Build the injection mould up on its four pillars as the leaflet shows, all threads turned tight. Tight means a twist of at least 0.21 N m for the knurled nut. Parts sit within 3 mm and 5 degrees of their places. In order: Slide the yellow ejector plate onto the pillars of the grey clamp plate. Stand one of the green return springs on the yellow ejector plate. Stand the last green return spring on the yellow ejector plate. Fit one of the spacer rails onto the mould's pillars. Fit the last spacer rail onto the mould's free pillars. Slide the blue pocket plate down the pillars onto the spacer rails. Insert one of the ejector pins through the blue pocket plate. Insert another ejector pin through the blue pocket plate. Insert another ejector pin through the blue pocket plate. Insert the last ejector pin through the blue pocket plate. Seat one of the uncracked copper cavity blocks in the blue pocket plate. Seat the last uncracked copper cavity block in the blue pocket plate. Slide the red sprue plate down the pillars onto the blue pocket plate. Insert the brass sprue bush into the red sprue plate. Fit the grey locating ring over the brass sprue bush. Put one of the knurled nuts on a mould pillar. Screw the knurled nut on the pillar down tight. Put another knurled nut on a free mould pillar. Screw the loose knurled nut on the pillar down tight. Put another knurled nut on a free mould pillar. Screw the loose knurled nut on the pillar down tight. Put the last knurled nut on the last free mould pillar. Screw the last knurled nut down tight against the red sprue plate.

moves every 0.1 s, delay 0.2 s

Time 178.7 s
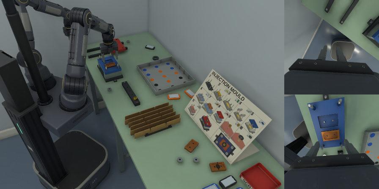C542 R445732591501600500593500536081e423629531 L372729636500600499580499440030e323629591

R530498460499519498500
R535500455499521498500e505493481
R540501449499525497500
R540501448499526497500
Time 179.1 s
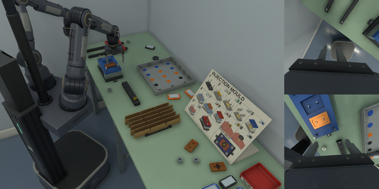C542 R457730576503600498599497511091e425625522 L372729636500600499580499440030e323629591

R541502447499526497500
R542504446499526496500
R542504446499526496500
R541504446500526496500e510500493
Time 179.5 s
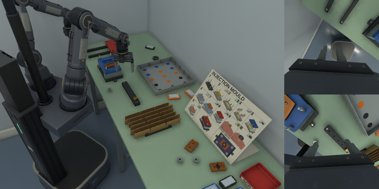C542 R474731554505600495596494474091e429623513 L373729636500600499580499440030e323629591

R541504447500526496500
R542505446500527495500
R542505447500526495500
R542504446500526495500
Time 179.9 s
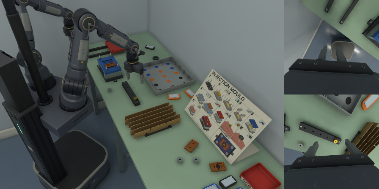C542 R491733532508599492579489440091e433622509 L373729636500600500580499440030e323628591

R542504446501526495500
R542504446501526494500
R542504446501526494500
R541504447501526494500e530516504
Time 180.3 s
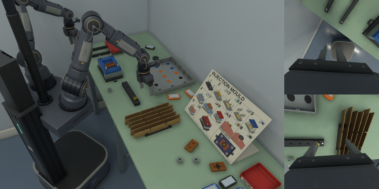C542 R508735509512599490550485415091e442625508 L373729636500600500580499440030e323629591

R541505448502526494500e532519502
R541505447502526494500e534522499
R541504446502526494500e535524495
R541504447502525493500e535526492
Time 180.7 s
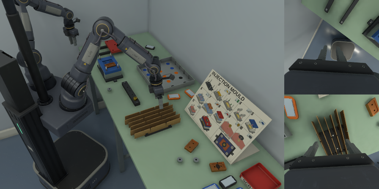C542 R526737487515598486513484402091e454631508 L373729636500600500580499440030e323628591

R542504447503525493500e536529489
R541504448503525493500
R540504449503525493500
R539504450503524493500
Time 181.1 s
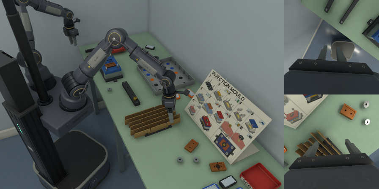C542 R543739465518597484476488404091e469643505 L373729636500600500580500440030e323629591

R535503454503522493500
R530503461503519494500
R524504470502515495500
R517505479501510496500
